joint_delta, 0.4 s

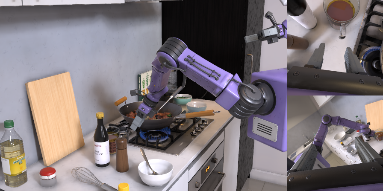R joints 155 73 54 121 25 -59 148, 364 -97 545, -5 100 -9, 95 2 -33, 94. L joints 133 34 19 96 76 57 75, 597 385 149, 33 37 -87, 66 -75 -7, 50. Torso joints 840. Camera -727 1052 700, 85 -46 -27, -48 -88 -2

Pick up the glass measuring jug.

R500500500501500500500500 L380437524370463501657500
